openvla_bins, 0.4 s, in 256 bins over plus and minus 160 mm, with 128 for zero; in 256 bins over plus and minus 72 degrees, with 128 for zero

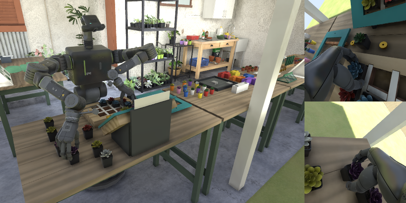R -354 225 868, -3 91 41, -15 41 -90, 57, tips 15 11 125, 24 82 125, 6 83 125, -10 40 66, -21 39 60. L -163 20 1307, -3 91 41, -99 -9 11, 52, tips 15 -12 124, 24 -79 125, 6 -79 125, -10 -43 55, -22 -42 51. Base. Camera 627, 3 -91 -41

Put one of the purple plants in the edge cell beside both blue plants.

128 128 128 128 128 128 101 128 127 128 128 127 128 129 128 128 128 128 128 128 128 128 129 111 120 128 129 128 154 129 131 128 128 124 128 128 124 128 128 128 128 128 128 128 128 128 128
